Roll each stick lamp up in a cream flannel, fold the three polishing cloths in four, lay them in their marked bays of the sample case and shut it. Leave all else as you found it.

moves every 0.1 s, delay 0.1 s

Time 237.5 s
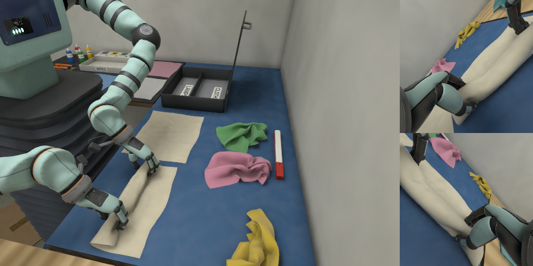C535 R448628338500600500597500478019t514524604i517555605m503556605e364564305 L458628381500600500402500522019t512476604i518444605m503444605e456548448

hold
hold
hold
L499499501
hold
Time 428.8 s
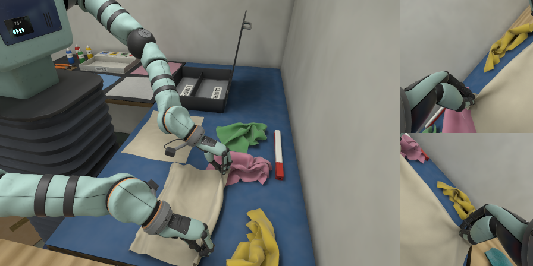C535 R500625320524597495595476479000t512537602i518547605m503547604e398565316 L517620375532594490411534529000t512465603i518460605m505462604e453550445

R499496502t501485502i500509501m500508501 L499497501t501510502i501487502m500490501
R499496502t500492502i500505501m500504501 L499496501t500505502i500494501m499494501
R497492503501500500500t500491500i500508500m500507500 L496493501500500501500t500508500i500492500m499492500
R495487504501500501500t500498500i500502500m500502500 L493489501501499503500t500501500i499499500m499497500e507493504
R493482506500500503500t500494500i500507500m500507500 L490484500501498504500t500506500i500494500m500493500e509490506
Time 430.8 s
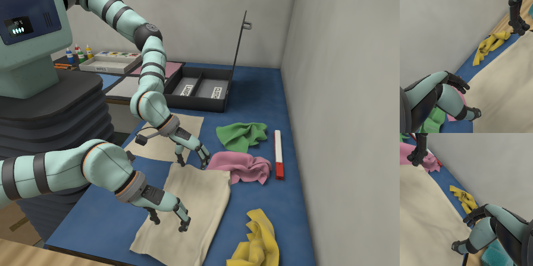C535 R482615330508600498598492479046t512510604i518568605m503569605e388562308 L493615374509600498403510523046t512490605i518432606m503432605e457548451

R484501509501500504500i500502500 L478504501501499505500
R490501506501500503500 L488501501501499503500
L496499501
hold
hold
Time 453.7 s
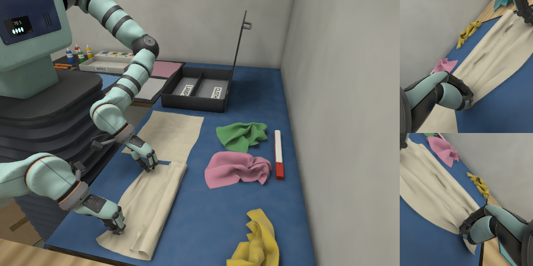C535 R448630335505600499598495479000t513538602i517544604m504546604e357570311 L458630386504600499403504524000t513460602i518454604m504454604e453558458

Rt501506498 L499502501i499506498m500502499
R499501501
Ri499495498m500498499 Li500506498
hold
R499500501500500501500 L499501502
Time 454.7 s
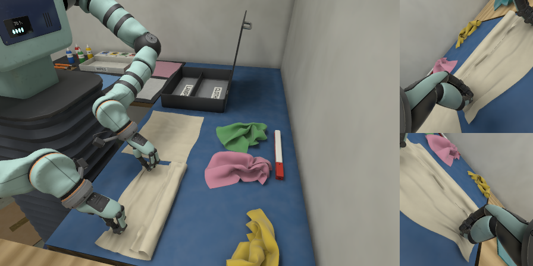C535 R450627334498600500598502479000t512539602i518544604m503545604e360568309 L460627385498600500403498524000t512460602i518455604m504455603e454557459

R508486500501499506500t501496503i500499501m500500502 L509486499501500506500t501503503i500502501m500502502
R504492501501500503500t501497503i500498501m500498502
R501497500t501499502i500497500m500497501 Li500504500m500503501
Rt501502500i500496499m500499500 Lt501499500m500501500
Rt502509497i499492497m500497498 L499498501t501496499i500505499m500502499
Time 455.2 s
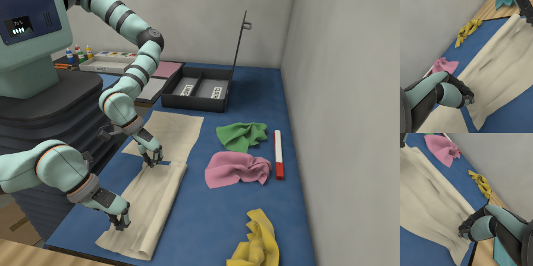C535 R453623334491600502597509479000t512536605i518544606m503543606e366566307 L462623385491600502403491524000t512464605i518455606m504457605e457553460

Rt501505498i499495498m500498499
R498499502500500499500t501501499i500498499m500500499 L499500502500500499500t500499499i499502499m500499499
R497500502499500498500t501498500i500501500m500502500 L497500502499500498500t500502500i499499499m500498500
R496500502499500497500t501491500i500509500m500509500 L496500501499500497500t500510500i499493499m500492500
R496500502499500496500t501496501i500504500m500503501 L496500501499500496500t500504500i500498499m500497500
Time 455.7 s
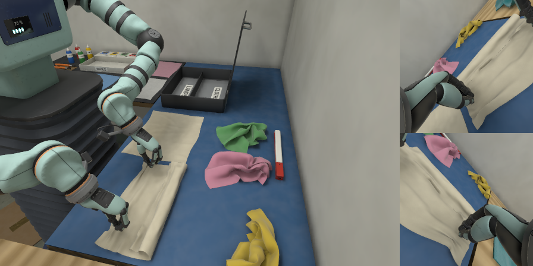C535 R452623334493600501598507479000t512535604i518544606m503544605e365566307 L462623385494600501403494524000t512464604i518455606m503456605e457554460

R496501502499500495500t501492501i500508500m500507501 L496501502499500496500t501508500i500493500m500493500
R495501502499500496500t501497500i500503500m500502500 L496501502499500496500t500503500i500497500m500498500
R496501502499500496500t500492500i500508500m500507500 L496501502499500496500t500508500i500492500m500492500
R496501502499500496500t500498500i500501500m500501500 L496501502499500496500t500503500i500497500m500497500
R497500502500500497500t500494500i500506500m500506500 L497500502499500497500t500508500i500493500m500493500
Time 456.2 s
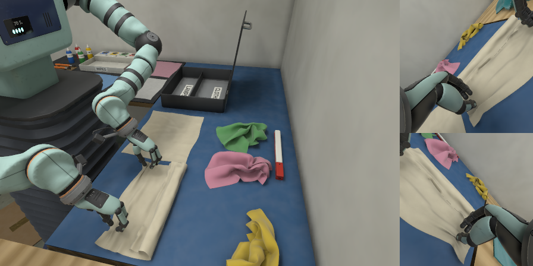C535 R450624334501600499598499479014t513526605i518553605m503553605e360568309 L460624385501600500403501524014t512474604i518447605m503447605e455556460

R497500502500500498500t500490500i500509500m500509500 L498500502500500498500t500510500i500490500m500490500
Ri500510500m500510500 Lt500510500
L499499501500500499500
hold
hold
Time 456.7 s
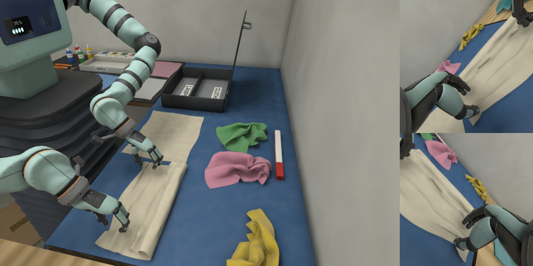C535 R449625334504600499598496479034t512516605i518563606m503563606e358568309 L460625385504600499403504524035t512484604i518437605m503437605e454557460

R501502501t501500500i500499500m500499500 L499502501t500499500i500501500m500501500
R502506501t500502500i500498500m500498500 L499506500t500498500i500502500m500502500
R502507501 L500508500500500501500t501496500i500501500m500501500
R501506501 L500507500t501492499i500504500m500501500
R501503501 L499503501t500499500i500500501
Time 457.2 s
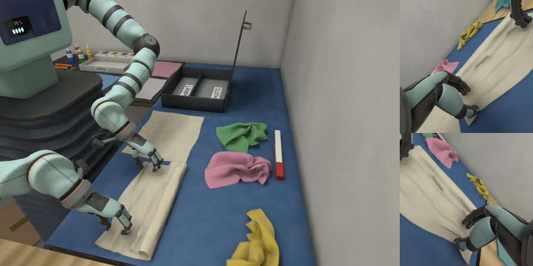C535 R450628334504600499598496479032t513517605i518562605m503561606e359569310 L460628385503600500403503524032t513482604i518438605m503438605e453558459

L499500501t500495499i500503500m500502500
R499498501 Lt500503500i500499500m500501500
hold
Lt500504501i500499500
hold
R500500501 L500500501
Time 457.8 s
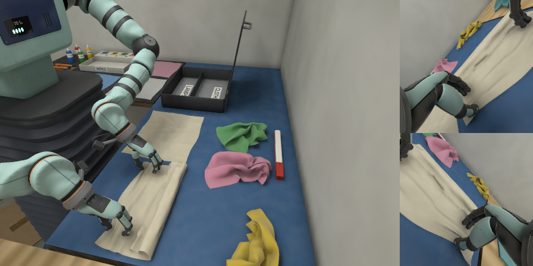C535 R451629334504600499598496479031t513518605i518561605m503561606e359570311 L460629385503600499403503524031t513482604i518439605m503439605e453558459

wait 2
R499499501 L499500501
R499500501
hold
Rt501501500i500498500m500499500 L500501501t500499500i500501500
R500500501 Lt500496499i500502499
R501500500m500498500 L501500501t500492499i500504499m500502500
Rt501503499i500498499 Lt501488498i500506499m500503500
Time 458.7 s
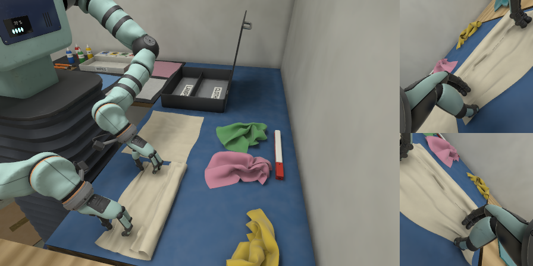C535 R451629334504600499598496479030t512518605i518560605m503561606e360570311 L459629385503600499403503524030t513482604i518440605m503439605e453558458

R502500500t500501500i500499500 L502500501t501487497i500506499m500503499
Rt500502500i500499500 L502500501t500501500i500498501m500500501
R502500501t500508499i500497500m500498499 L502499500t500503501i500497501m500500501
Rt501514498i500493499m500496499 L501499500t500501500i500500501m500501500
R501500500t502517496i500492498m500495498 L501500500t500493499i500505499m500503499
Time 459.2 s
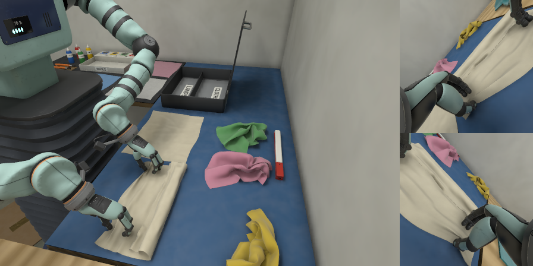C535 R451629334503600499598497479030t512516605i518558605m503559605e360570311 L460629385503600499403503524020t513475603i518443605m503442605e453558458

R502499500t502515496i500493498m500496499 Lt501489497i500508498m500504499
R502499500t500497501i500502501m500501501 L501501500
R501498500 Lt501493498i500506498m500503499
R501498501t499497502i500501501m500500501 L499500501m500502500
R500500501t500506499i500494499m500497499 L500499501i500504500
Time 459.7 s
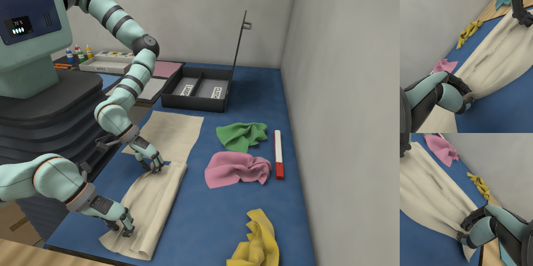C535 R452629334503600499598496479015t513527603i518553605m503556605e361570311 L462630384503600499403503524006t514465601i518449603m503446604e453558458

R500500501t501511497i499491497m500495498 L500500501t500498500m500502500
R501500500t501511497m500495499 Li500503500m500502500
R502500500i500495498 L501500501t500497499m500503499
R501500501i500498500 Lt500496499i500503499m500503500
R501500501t500504499i500497500m500498500 L501500500i500503499
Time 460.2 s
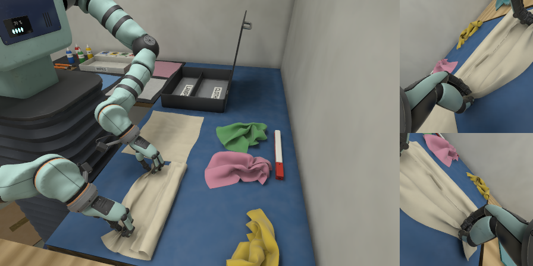C535 R453630334504600499598496479002t514534602i517547603m503551604e362570311 L462630384503600499403503524003t514465602i518452603m503448604e453558458

Rt500505499 L501500500t500495499
R501500500t501506498i500496499m500498500 L501500500m500501500
R501501500i500496499m500498500 Lt500494498m500501500
R501501500t501507498i500495499 L501501501i500504499
Lm500501500
Rm500498499 L501500501
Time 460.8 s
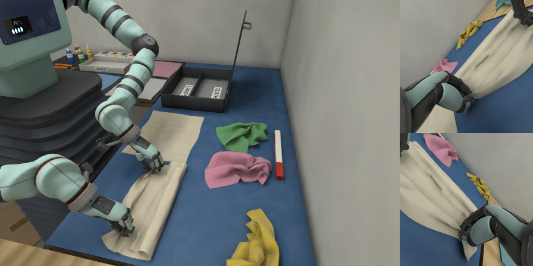C535 R454630334504600499598496479000t513534602i518545604m503548604e362570311 L462630384503600499403504524001t514465602i518452603m503450604e453558458

Rt501508497i500495498
Rt501509497 Li499504499m500501500
Lt500493498
Ri499495498 Lm500501500
Lm500502500
R501499500499501501500 L502498501500500501500i500505499
R503495499500500503500 L504494500500500503500t501492497
R504490499501500504500i500494498 L505490500501500504500i500506498
R504487499501500505500 L505486501501500505500m500502499
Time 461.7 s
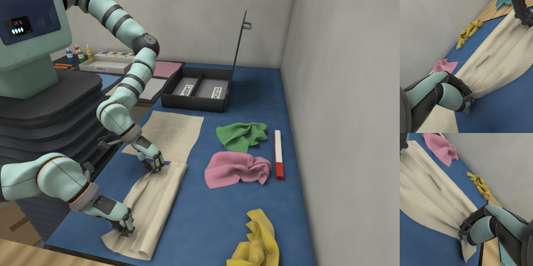C535 R454629333501600499598498479000t513534603i517546604m503546603e364570311 L463629384501600499403501524000t513465603i518452605m503452604e454557458

R504485499501500505500m500499500 L506485500501500505500
R506484499501500506500 L507485499501501506500
R509485498501500507500 L510484499502500507500
R512486497501500508500 L513484498502500508500
R513488497502500508500 L514487497502500508500
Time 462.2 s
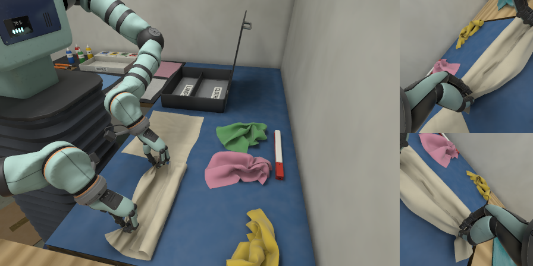C535 R457622332491600501597510479000t513535603i518546605m503546603e371566308 L467622383490599502404490524000t514465603i518452604m503452604e458552459

R513490497502500508500 L515489497502500507500
R513493497501500507500 L515492497501500507500e505489494
R514495497501500507500 L516495498501500507500
R515496497502500508500 L517496498502500506500
R516497496502500508500 L517497497502500506500
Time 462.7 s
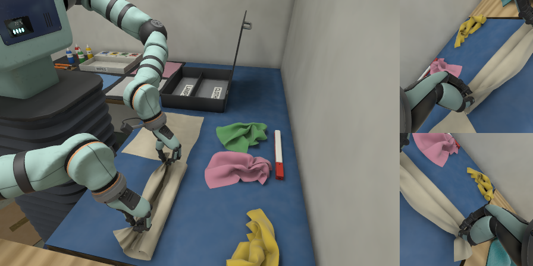C535 R465618330476597505595525479000t513535603i518546604m503545603e383563307 L476617381476597505406475524000t514465603i518452604m503452604e460546457

R516497496501500507500 L517497497501500505500
R514498497501500506500 L516497497501500504500
R512500497501500506500 L514500498501500504500
R511502498501500506500 L512503498500500503500
R510505498500500505500 L511507498500500502500
